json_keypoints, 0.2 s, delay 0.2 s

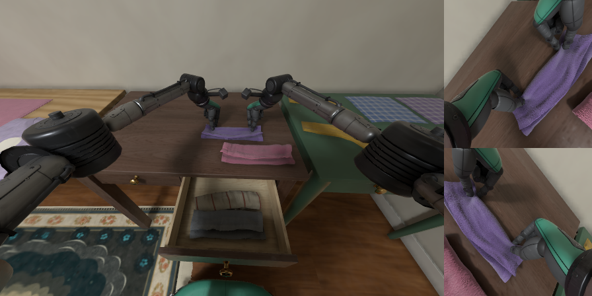R 714 -94 791, -20 0 -98, 91 36 -19, 0, tips 18 36 126, 19 53 126, 6 44 67, -10 40 59, -21 39 54. L 716 71 791, -20 0 -98, -91 38 19, 0, tips 15 -37 126, 16 -56 126, 6 -44 66, -9 -40 59, -21 -40 53. Base. Head 3 32. Camera 194 5 1195, 69 4 -72, 5 -100 -1
{"right": {"points": [738.5, -94.8, 908.6, 704.8, -98.1, 793.1, 723.1, -90.9, 789.3], "thumb": [17.5, 36.1, 125.6], "index": [19.2, 53.3, 126.3], "middle": [6.5, 44.0, 66.6], "ring": [-9.7, 39.8, 59.2], "little": [-21.1, 39.3, 53.7]}, "left": {"points": [740.1, 71.8, 908.2, 706.7, 75.2, 792.5, 724.8, 67.7, 788.8], "thumb": [15.5, -36.8, 125.6], "index": [15.9, -56.2, 126.1], "middle": [6.4, -43.7, 66.2], "ring": [-9.4, -39.9, 58.8], "little": [-21.1, -39.8, 53.4]}, "base": [0.0, 0.0, 0.000], "head": [0.052, 0.557]}

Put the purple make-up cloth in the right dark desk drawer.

{"right": {"points": [740.3, -95.7, 916.0, 704.3, -99.0, 801.1, 722.5, -91.8, 796.9], "thumb": [16.4, 51.6, 120.5], "index": [19.4, 37.7, 120.7], "middle": [6.5, 45.0, 62.7], "ring": [-9.6, 41.5, 56.0], "little": [-21.3, 40.8, 51.4]}, "left": {"points": [742.2, 73.0, 913.6, 706.0, 76.3, 798.9, 724.0, 68.7, 794.7], "thumb": [16.5, -53.7, 119.7], "index": [18.5, -42.5, 121.4], "middle": [6.5, -44.8, 62.9], "ring": [-9.9, -41.3, 56.6], "little": [-21.3, -41.5, 51.2]}, "base": [-0.1, 0.0, 0.000]}
